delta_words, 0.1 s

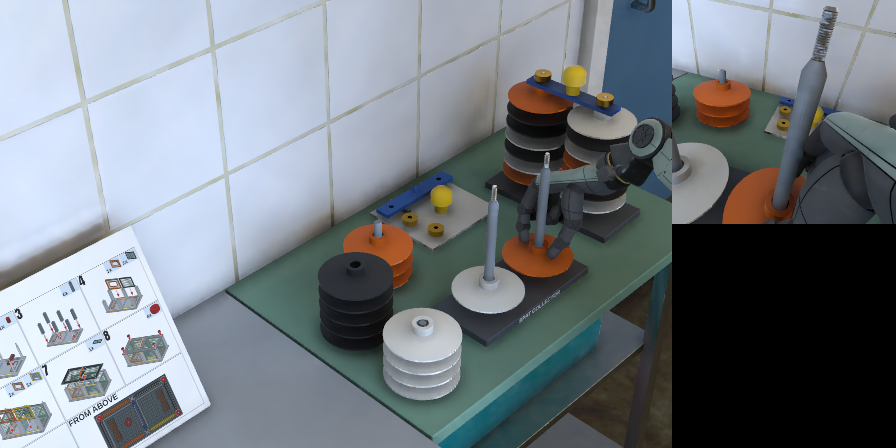R 312 1139 1502, -32 90 -28, -65 0 76, 26, tips 19 25 148, 20 86 150, 8 54 83, -14 49 75. Base. Camera 1213, -2 59 81, 100 3 0

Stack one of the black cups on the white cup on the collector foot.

R right 1 up 20 away 1 close 1t500501500i500500500m499499504r500499504 B500500500
